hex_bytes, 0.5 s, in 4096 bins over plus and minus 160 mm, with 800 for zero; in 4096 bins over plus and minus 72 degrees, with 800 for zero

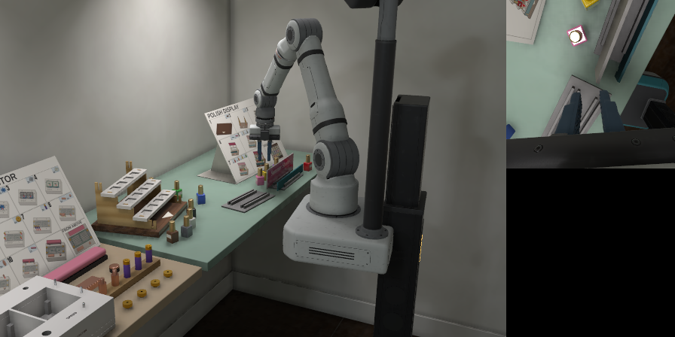R 47 675 2190, 0 100 -1, 100 0 -2, 22. Camera 807, 0 31 95, 100 -1 0

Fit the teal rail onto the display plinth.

9F2B00A8F807804A3BCCD
